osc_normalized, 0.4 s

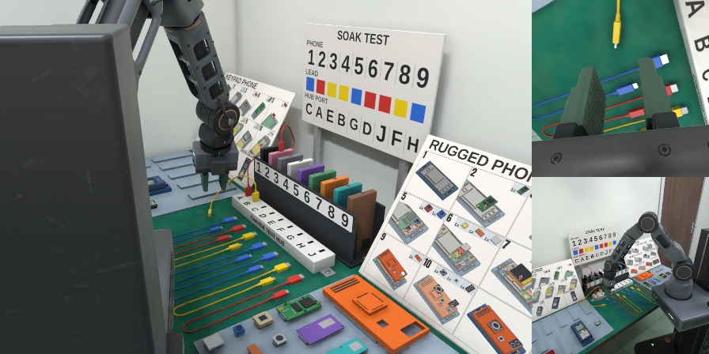R 461 -192 902, 26 8 -96, 13 -99 -4, 32. Base. Camera -461 -154 1307, 90 -16 -39, -18 -98 0

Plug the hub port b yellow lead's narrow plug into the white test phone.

[0.048, 0.030, -0.046, 0.050, 0.425, -0.076, 0.32, 0.000, 0.000, 0.000]
